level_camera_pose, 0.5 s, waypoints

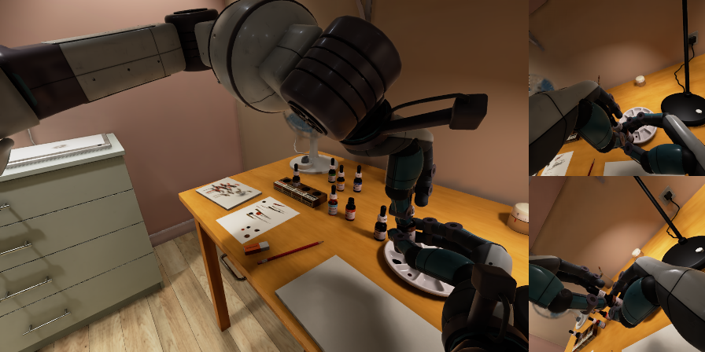R 218 261 321, -25 15 96, 97 5 25, 19, tips 21 36 153, 34 75 154, 9 76 154. L 208 209 329, 23 97 4, -64 19 -74, 31, tips 22 -33 153, 34 -84 155, 9 -84 155. Base. Camera 410, -3 40 91, 100 7 0
R554565330475515596597505525019t500500500i500500500m500500500 L552552332523597504436519426031t500500500i500500500m500500500 B500500500

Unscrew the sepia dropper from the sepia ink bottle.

R554565330475515596597505525004t505532489i498486495m499485493 L552547334523597504436519426031t500499501
